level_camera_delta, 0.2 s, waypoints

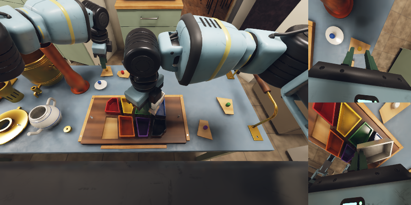R -24 357 203, 0 100 -1, 61 1 79, 3. L -247 397 472, -19 98 -2, -11 0 99, 32. Base. Head 0 58. Camera 1198, 0 85 52, 100 0 0

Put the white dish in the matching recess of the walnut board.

R448499468500460500498 L500500500 B500500500 E500500
